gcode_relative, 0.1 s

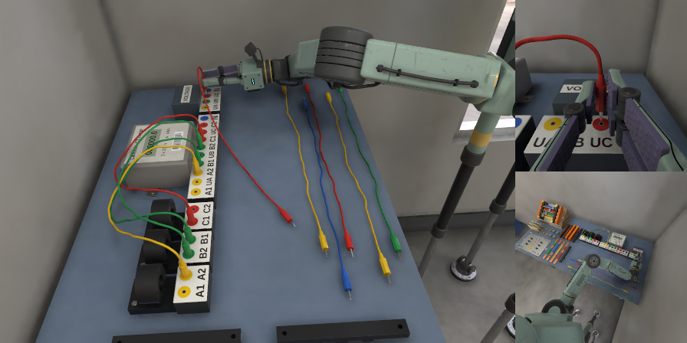R 684 -569 90, 92 -38 -8, -38 -93 0, 12. Base. Camera 924 365 617, -27 -69 -68, -91 41 -6

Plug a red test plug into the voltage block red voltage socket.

G91 G1 X0.1 Y-0.1 Z-5.5 A0.0 B0.0 C0.0 S0.0
